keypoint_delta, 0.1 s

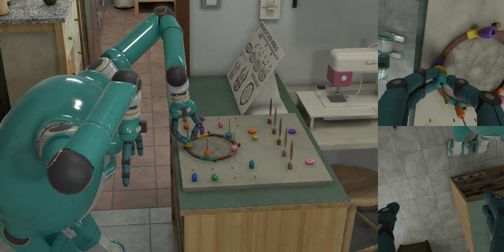R -156 771 1231, 0 100 0, 9 0 100, 126, tips 0 -75 146, 12 74 147, -12 74 147. L -9 933 1664, 15 99 -1, 97 -15 22, 11, tips 0 16 145, 12 -12 146, -12 -13 146. Base. Camera 1826, 0 47 88, 100 1 0

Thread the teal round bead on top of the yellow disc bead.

R500500500 L500500500489501498511498502t500494498i500504499m500504499
